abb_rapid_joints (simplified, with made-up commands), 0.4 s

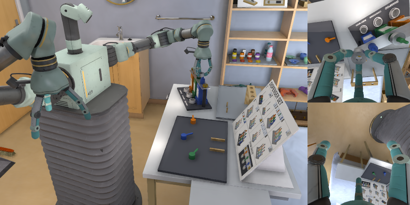R joints 169 73 -126 113 -130 165 57, 278 -418 1175, 0 0 -100, 0 100 0, 142, tips 0 -82 147, 71 41 147, -71 41 147. L joints 99 60 -81 84 -139 137 94, 502 434 1022, -1 0 -100, -52 86 0, 32, tips 0 25 146, 21 -12 146, -21 -11 147. Torso joints 316. Base. Camera 764 -868 1537, -35 81 -47, 93 38 -2
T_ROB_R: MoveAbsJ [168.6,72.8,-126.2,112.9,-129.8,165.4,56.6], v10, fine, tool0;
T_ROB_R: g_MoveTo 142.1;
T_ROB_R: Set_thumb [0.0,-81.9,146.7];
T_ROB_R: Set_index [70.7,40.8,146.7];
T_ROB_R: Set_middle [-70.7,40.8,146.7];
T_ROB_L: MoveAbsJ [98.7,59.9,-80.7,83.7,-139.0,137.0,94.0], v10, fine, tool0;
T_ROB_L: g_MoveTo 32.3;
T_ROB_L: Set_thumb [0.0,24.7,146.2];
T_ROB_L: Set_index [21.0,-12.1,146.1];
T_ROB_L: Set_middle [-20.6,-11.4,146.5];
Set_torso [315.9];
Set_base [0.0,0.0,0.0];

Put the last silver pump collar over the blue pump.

T_ROB_R: MoveAbsJ [168.6,72.8,-126.3,112.8,-129.8,165.4,56.5], v10, fine, tool0;
T_ROB_R: Set_thumb [0.0,-81.8,146.7];
T_ROB_L: MoveAbsJ [101.3,61.7,-84.2,75.5,-139.7,135.6,103.5], v150, fine, tool0;
T_ROB_L: g_MoveTo 17.7;
T_ROB_L: Set_thumb [0.0,12.6,141.5];
T_ROB_L: Set_index [6.0,-2.1,139.1];
T_ROB_L: Set_middle [-3.6,-3.4,138.5];
Set_base [0.1,0.2,0.0];
